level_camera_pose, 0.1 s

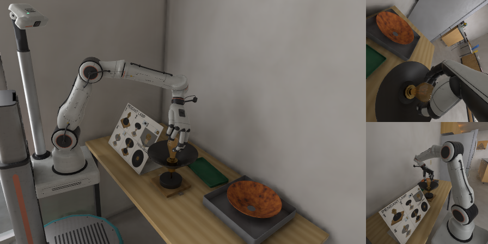R 3 648 1148, -30 95 2, 38 14 -91, 70, tips 22 20 177, 34 112 178, 9 112 178, -14 58 89, -31 56 81. Camera 905, 3 42 91, 100 -8 0
R501662537470595502538514409070t500500500i500500500m500500500r500500500l500500500

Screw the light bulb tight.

R500662537480597511546519413071m500501500r500500503l500500501
